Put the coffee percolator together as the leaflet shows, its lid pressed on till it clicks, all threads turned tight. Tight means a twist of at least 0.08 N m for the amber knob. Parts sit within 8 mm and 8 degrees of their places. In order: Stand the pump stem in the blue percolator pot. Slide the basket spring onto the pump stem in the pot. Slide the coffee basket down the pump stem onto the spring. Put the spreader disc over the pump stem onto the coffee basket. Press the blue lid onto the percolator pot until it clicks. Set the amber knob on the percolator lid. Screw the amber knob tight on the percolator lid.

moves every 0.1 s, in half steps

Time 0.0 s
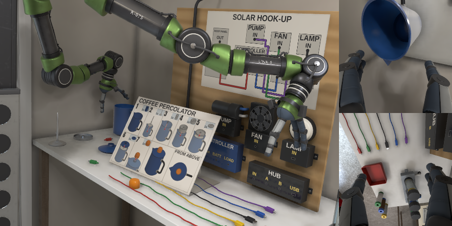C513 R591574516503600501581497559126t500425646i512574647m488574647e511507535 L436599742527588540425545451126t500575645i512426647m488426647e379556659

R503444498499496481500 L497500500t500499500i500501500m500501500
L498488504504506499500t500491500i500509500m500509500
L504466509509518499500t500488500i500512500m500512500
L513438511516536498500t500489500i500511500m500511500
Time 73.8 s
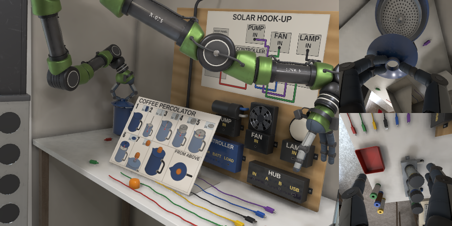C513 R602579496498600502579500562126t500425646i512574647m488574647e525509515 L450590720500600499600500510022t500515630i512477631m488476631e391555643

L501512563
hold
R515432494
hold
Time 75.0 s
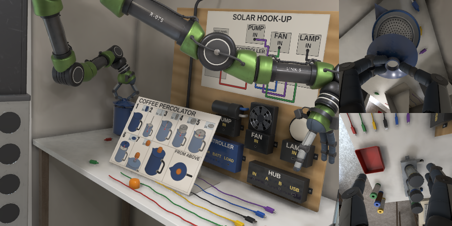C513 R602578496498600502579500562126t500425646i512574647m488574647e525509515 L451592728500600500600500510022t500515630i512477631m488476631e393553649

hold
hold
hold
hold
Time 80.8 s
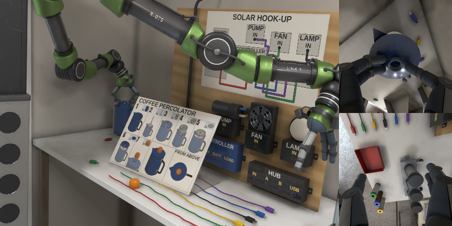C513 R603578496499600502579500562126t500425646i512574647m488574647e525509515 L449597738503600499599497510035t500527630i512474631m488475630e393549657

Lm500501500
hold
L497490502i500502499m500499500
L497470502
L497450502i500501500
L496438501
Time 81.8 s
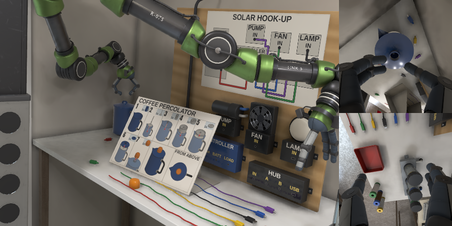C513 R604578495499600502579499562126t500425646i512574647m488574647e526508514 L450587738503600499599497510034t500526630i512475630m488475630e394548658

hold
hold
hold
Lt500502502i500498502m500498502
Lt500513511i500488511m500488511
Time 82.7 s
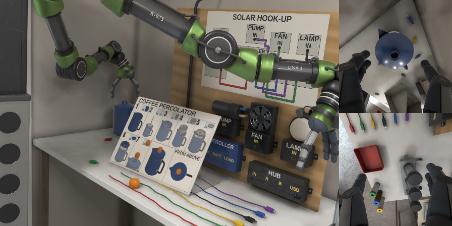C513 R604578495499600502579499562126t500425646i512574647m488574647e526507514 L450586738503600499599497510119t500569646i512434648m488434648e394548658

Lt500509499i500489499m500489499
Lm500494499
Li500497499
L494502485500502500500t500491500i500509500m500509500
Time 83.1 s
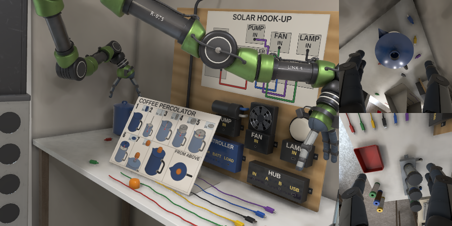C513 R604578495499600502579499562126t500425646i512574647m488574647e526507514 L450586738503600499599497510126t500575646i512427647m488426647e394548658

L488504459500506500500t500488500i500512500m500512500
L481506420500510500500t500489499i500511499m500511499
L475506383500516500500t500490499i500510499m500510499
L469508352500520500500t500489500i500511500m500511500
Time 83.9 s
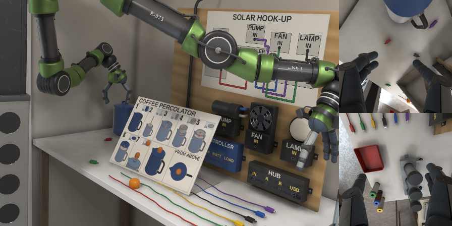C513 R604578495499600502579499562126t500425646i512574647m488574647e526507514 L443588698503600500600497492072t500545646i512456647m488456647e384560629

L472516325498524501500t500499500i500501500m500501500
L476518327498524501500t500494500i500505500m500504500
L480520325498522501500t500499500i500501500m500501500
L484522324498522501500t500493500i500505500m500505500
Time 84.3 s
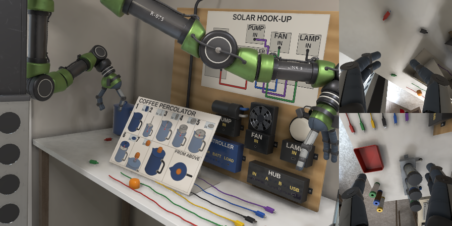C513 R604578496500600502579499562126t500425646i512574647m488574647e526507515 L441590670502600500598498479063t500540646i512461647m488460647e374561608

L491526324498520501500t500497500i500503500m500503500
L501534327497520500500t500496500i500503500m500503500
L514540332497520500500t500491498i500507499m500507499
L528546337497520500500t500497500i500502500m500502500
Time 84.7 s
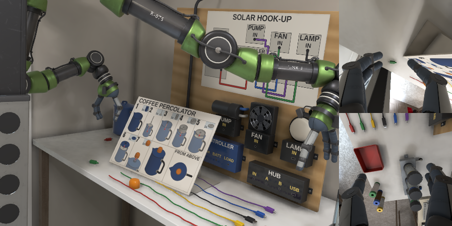C513 R604577495500600502579499562126t500425646i512574647m488574647e526507515 L442595643501600499595499469050t500533645i512466646m488466646e357558594

L542550339500520500500t500502500
L553554341499522498500i500498500
L562556344499522498500
L569556346499524498500t500501500i500499500m500499500
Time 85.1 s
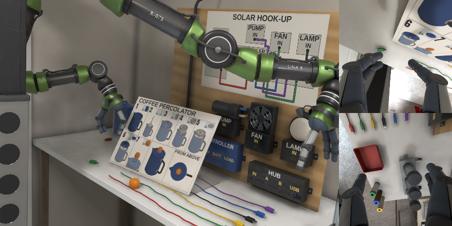C513 R604577496500600502579499562126t500425646i512574647m488574647e526507515 L450603618500600500591500458055t500537645i512465646m488465647e346556602

L576558346499524498500
L580558348499524498500
L585558348499522498500
L587558351497522500500
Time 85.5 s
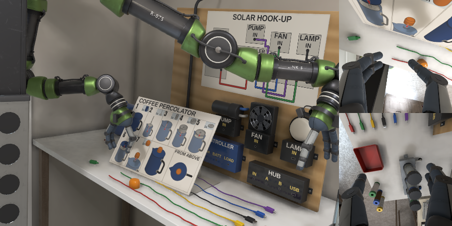C513 R604577496500600502579499562126t500425646i512574647m488574647e526507515 L463612595500600500585500447055t500537645i512464647m488464647e355559614

L587556354497522500500
L580552368497520500500
L568542389499516498500
L549530420499512498500
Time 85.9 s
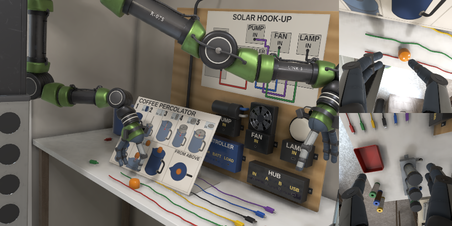C513 R604578495499600502579499562126t500425646i512574647m488574647e526508515 L475620575499600500579501438055t500537645i512464647m488464647e372561614

L529516455
hold
R504438499
hold
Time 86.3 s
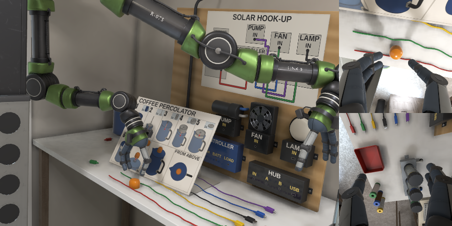C513 R603578496499600502579500562126t500425646i512574647m488574647e526508515 L478621571500600500577500436055t500537645i512464647m488464647e378562612

hold
hold
hold
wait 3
L497520500
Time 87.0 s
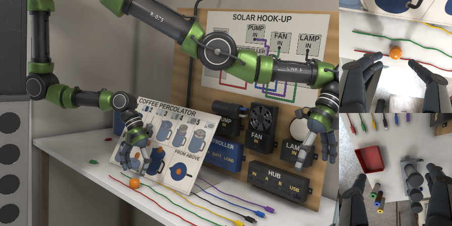C513 R603578496498600502579500562126t500425646i512574647m488574647e526508515 L478621571500600500577500436055t500537645i512464647m488464647e378562612

L500536500500498500500
L502552499
L500556500
L498550501
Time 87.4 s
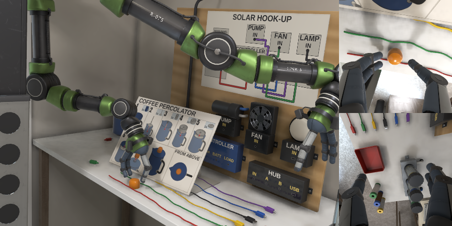C513 R603578496499600502579500562126t500425646i512574647m488574647e526508515 L479628571500600500578500437055t500537645i512464647m488464647e379562612

L497540500
L496526501
hold
hold
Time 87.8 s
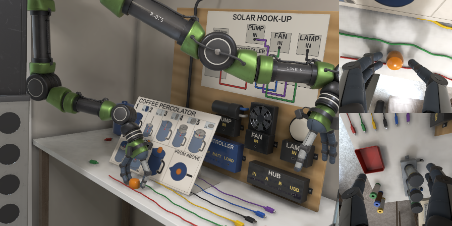C513 R603578496498600502579500562126t500425646i512574647m488574647e525508515 L479632571500600500578500437055t500537645i512464647m488464647e380561611

Lt500496500i500504500m500504500
Lt500495500i500505500m500505500
Lt500495500i500505500m500505500
Lt500495500i500505500m500505500
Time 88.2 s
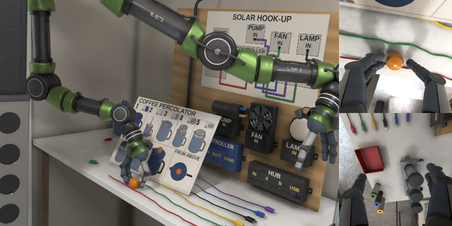C513 R603578496498600502579500562126t500425646i512574647m488574647e526508515 L479632571500600500578500437046t500532645i512469647m488469647e380561611

Lt500495500i500505500m500505500
Lt500495500i500505500m500505500
Lt500495500i500505500m500505500
Lt500495500i500505500m500505500
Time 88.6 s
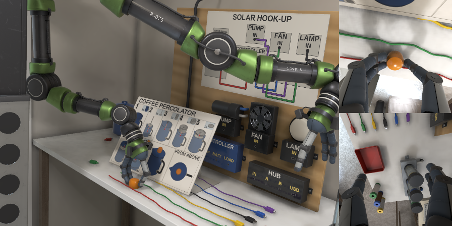C513 R603578496498600502579500562126t500425646i512574647m488574647e526508515 L479632571500600500578500437035t500526645i512475647m488474647e380561611

Lt500495500i500505500m500505500
Lt500499500i500501500m500501500
Lt500495499i500504499m500504499
Lt500490497i500507498m500507498
Lt500486495i500510497m500510497
Lt500488496m500510497
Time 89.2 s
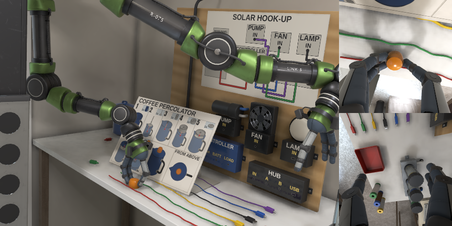C513 R603578496498600502579500562126t500425646i512574647m488574647e526508515 L479632571500600500578500437030t500523645i512476647m488476647e380561611

Lt500488496i500511497m500512497
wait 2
L496480501
L493460507
L484444526500492500500
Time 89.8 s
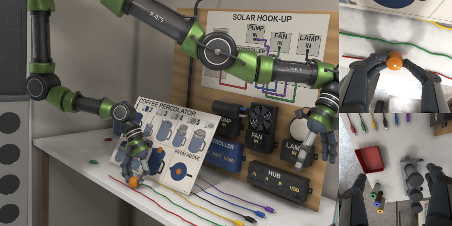C513 R603578496498600502579500562126t500425646i512574647m488574647e526508515 L479630571500600500578500437030t500523645i512476647m488476647e379562612

L473438552500484500500
L459430586500472500500
L447422615500466500500
L440414632501460502500
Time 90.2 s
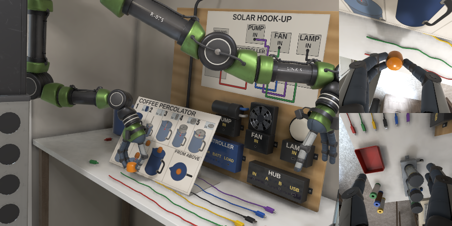C513 R603579496498600502579500562126t500425646i512574647m488574647e525508515 L474619582500600499584499446030t500523645i512476647m488476647e370561614

L437412639503458500500
L437414642503456500500
L437416644503456500500
L439418648501458502500
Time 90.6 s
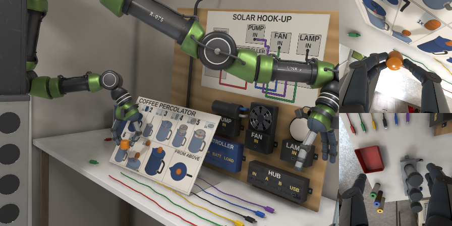C513 R603578496499600502579500562126t500425646i512574647m488574647e526508515 L465604604500600499594500467030t500523645i512476647m488476647e357560613

L440422652501458502500
L441424654501458502500
L442428658501458502500
L447434662503458500500
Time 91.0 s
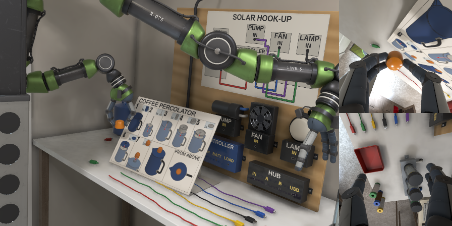C513 R603578496499600502579499562126t500425646i512574647m488574647e526508515 L457592627500600499599500490030t500523645i512476647m488476647e353558605

L451444668503458500500
L459456672503460500500
L466468678501462502500
L474478682501460502500
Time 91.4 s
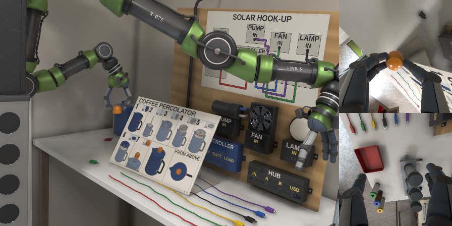C513 R603578496499600502579499562126t500425646i512574647m488574647e526508515 L451583652501600499599500512030t500523645i512476647m488476647e364560602

L479488686501456502500
L484494687501452502500
L489498686501450502500
L493502685501450502500
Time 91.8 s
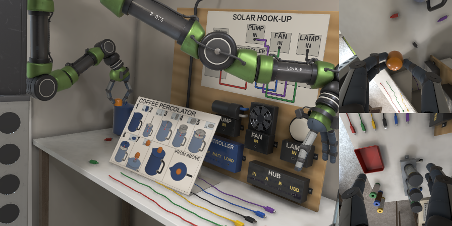C513 R603578496499600502579500562126t500425646i512574647m488574647e526508515 L448582681500600499593500536030t500523645i512476647m488476647e377562614

R508438497 L494506687503452500500
L499508686503452500500
L500512685503452500500
L502514681503454500500
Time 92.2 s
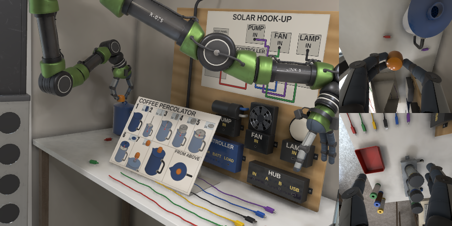C513 R602579496498600502579500562126t500425646i512574647m488574647e525509515 L448583709500600499581501559030t500523645i512476647m488476647e387559631

L502514674502456499500
L502514649502462499500
L502510619502470499500
L501508576
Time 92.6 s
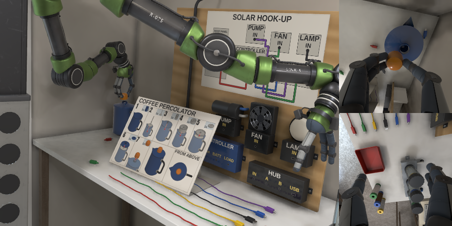C513 R602579496498600502579500562126t500425646i512574647m488574647e525509515 L449585733500600499566501575030t500523645i512476647m488476647e394553647

L499504540503490500500
hold
hold
hold
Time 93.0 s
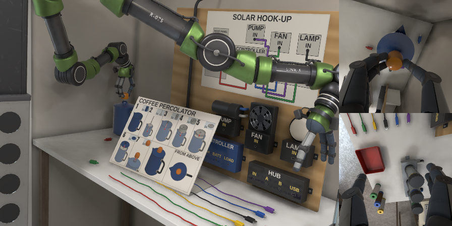C513 R602579496498600502579500562126t500425646i512574647m488574647e525509514 L449585738500600500563500578030t500523645i512476647m488476647e395552650

hold
R516432498
hold
L496504505
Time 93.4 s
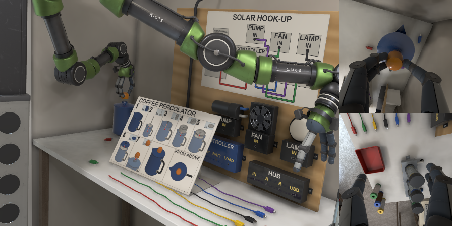C513 R602579496498600502579500562126t500425646i512574647m488574647e525509515 L449585738500600500563500578030t500523645i512476647m488476647e395552650

L496504505
L496504505
hold
hold
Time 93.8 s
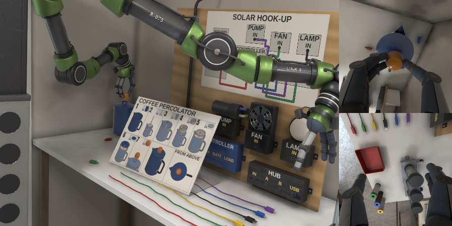C513 R602578496498600502579500562126t500425646i512574647m488574647e525509515 L449585739500600500563500578030t500523645i512476647m488476647e395552651

hold
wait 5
L496502501
L494500499
hold
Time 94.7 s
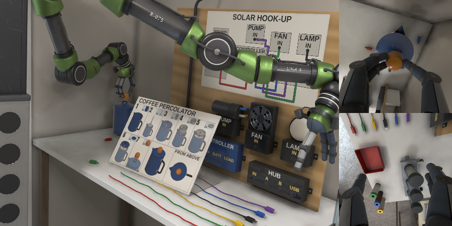C513 R603578496498600502579500562126t500425646i512574647m488574647e525509515 L449585739500600500563500578030t500523645i512476647m488476647e395552651

hold
hold
hold
L497516500
L497530500
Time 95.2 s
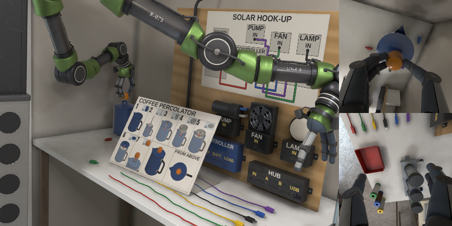C513 R603578496498600502579500562126t500425646i512574647m488574647e525509515 L449585738500600500563500578030t500523645i512476647m488476647e395552650

L497538500
L497534500
hold
L496512501
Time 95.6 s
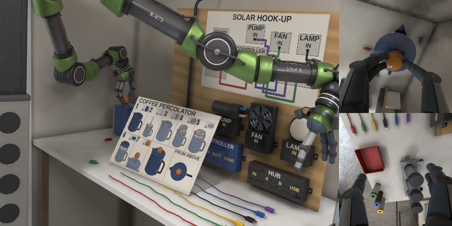C513 R603578496498600502579500562126t500425646i512574647m488574647e525509515 L450590738500600500563500578030t500524645i512476647m488477647e395552649

hold
hold
hold
L494506499500544500500t500482494i500515495m500515495
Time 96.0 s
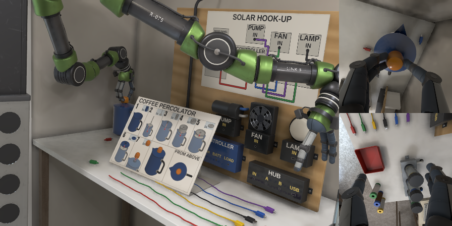C513 R603578496499600502579500562126t500425646i512574647m488574647e525509515 L450590738500600500563500577030t500524645i512477646m488477646e395552650

L494506499498588501500t500480493i500517494m500517494
L496506501497624500500
L497506502499638498500
L497506502498644497500
